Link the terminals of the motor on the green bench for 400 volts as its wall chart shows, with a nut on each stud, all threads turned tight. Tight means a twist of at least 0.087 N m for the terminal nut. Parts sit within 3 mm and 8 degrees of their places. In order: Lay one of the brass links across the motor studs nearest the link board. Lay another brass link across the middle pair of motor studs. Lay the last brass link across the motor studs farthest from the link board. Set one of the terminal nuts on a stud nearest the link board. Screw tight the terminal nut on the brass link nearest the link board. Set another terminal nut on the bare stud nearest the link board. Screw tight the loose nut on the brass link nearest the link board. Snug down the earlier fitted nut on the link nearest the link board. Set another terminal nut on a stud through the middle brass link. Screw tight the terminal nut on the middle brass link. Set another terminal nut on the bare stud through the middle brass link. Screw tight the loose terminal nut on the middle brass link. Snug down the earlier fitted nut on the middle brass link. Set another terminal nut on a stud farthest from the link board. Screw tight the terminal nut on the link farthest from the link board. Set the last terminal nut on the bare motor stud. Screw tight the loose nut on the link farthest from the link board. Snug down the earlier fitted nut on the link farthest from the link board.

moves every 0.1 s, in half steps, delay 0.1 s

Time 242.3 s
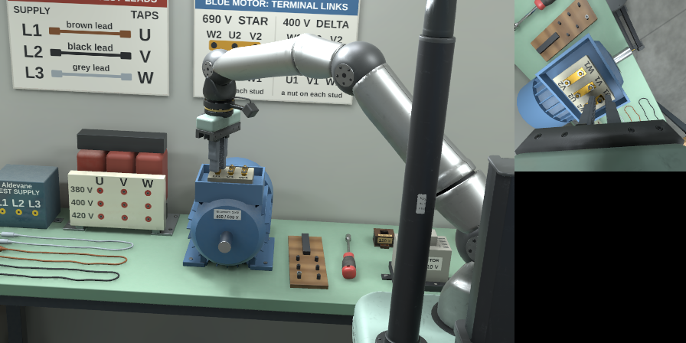C519 R487642651499600500470500405017e554569592

R498500499501384498500
R501500502501384498500
R500500500500384500500
R500500500500384500500
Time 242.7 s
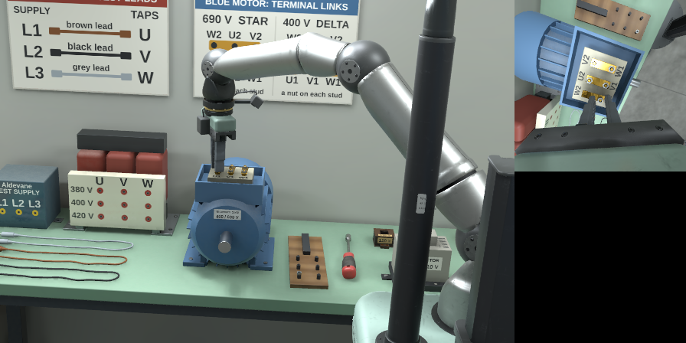C519 R486642651500600500555500417017e557569596

R501500498500384500500
R501502498500386500500
R500502500500400500500e509502511
R499500502500422500483
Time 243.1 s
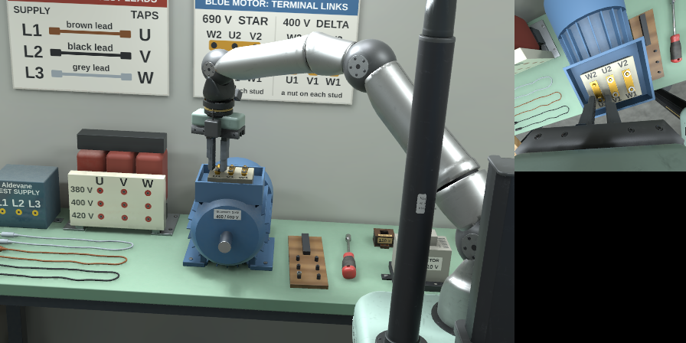C519 R487642650500600500599500489017e560570600

R500500500500456500500
hold
hold
R500500500500508500500
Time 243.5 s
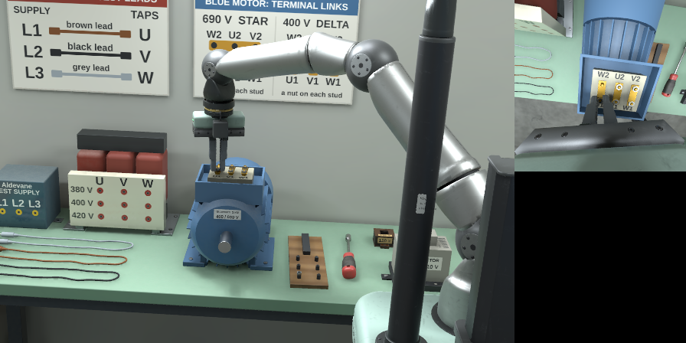C519 R486642651500600500599500517009e561570600

R500500500500550500500
R500500500500594500500
R500500500500612500500
R500500500500616500500
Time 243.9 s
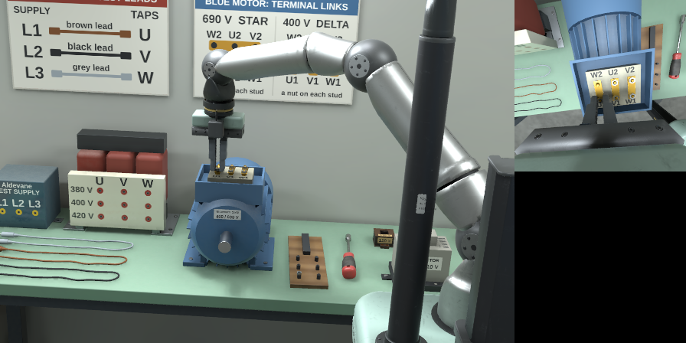C519 R486642651500600500595500469009e559569598

R500500500500618500500
R500500500500616500500e482498478
R500500500500616500500
R500500500500616500500
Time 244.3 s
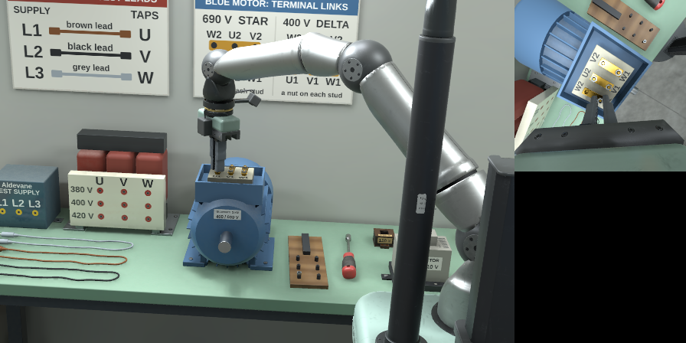C519 R486642651500600500535500406009e555569594

R500500500500616500500
R500500500500618500500
R500500500500618500500
R500500500500616500500
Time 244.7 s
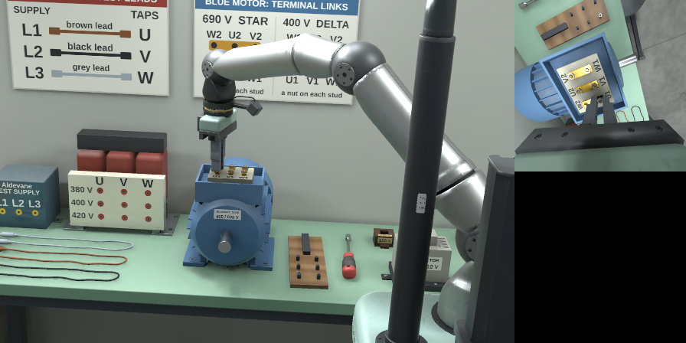C519 R486642651500600500448500415009e552569590

R500500500500616500500e482506478
R500500500500616500500
R500500500500616500500
R500500500500616500500
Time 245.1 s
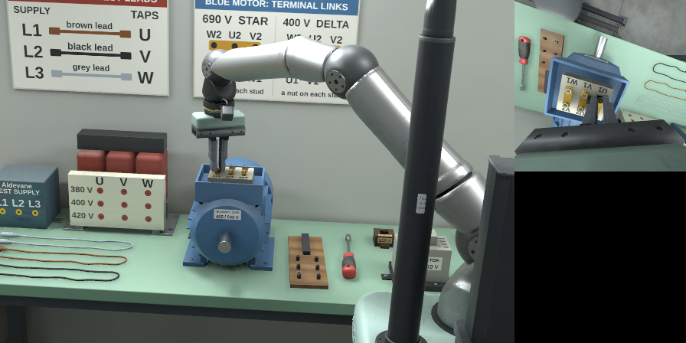C519 R486642651500600500401500487009e549571586

R500500500500616500500
R500500500500616500500
R500500500500616500500
R500500500500616500500e479512479
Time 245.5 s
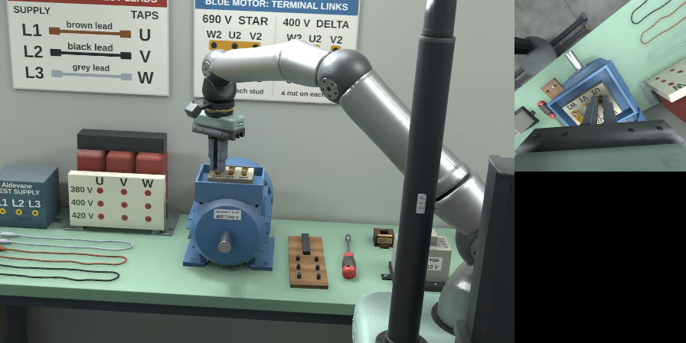C519 R486642651500600500437500577009e545572583

R500500500500616500500
R500500500501614498500
R500500500501600498500
R500500500500578500510
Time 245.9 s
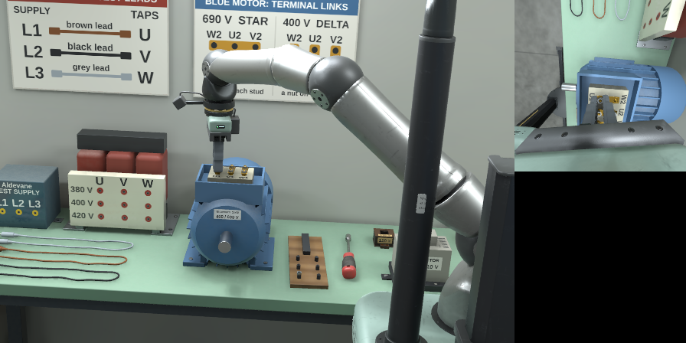C519 R486642651500600500516500599009e541575579

R500500500500544500508
hold
hold
hold
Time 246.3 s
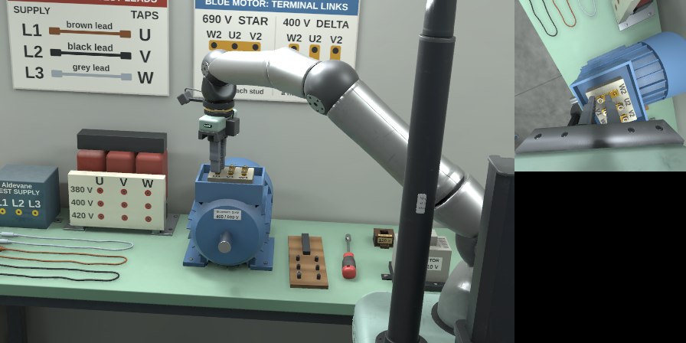C519 R486642651500600500535500594017e541576579

hold
R500498500500450500500
R500498500500400500500
R502498501500386500500
R500500500500384500500e514490510
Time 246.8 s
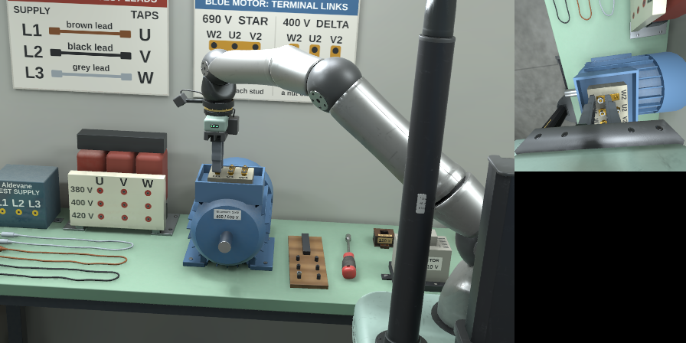C519 R487642651500600500476500597017e543574581

R500500500500382500500
R500500500500384500500
R502500501500384500500
R500500500500384500500
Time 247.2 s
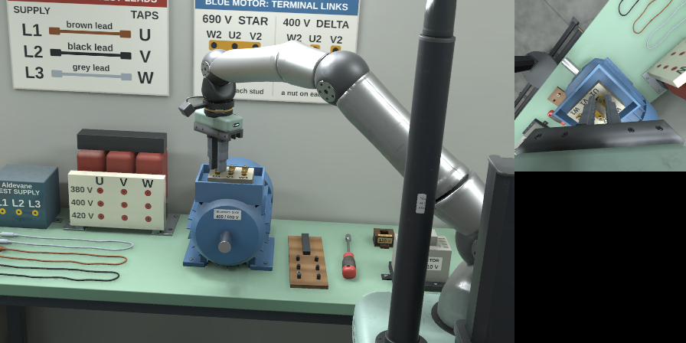C519 R487642651500600500414500551017e547571584

R498500499500384500500
R500498500500384500500
R500498500500384500500e513496514
R500500500498384499500
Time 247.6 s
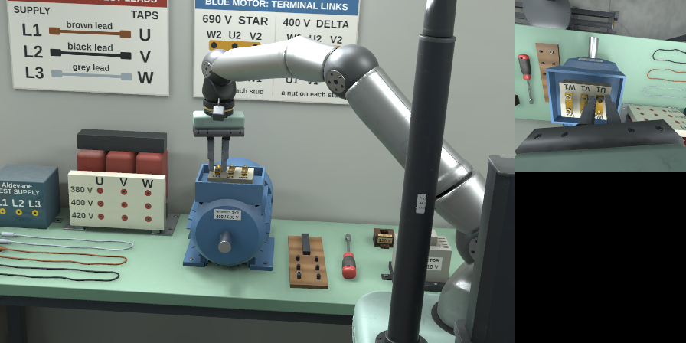C519 R487642651500600501406500465017e551570588

R500502500498384499500
R502500501500384500500
R500500500500384500500
R498500499500384500500
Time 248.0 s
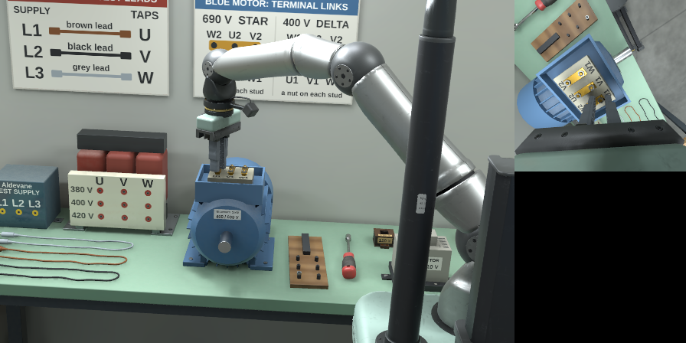C519 R487642650500600500469500405017e554569592

R500500500500384500500e511498514
R501500498500382500500
R500502500500382500500
R501502502500384500500
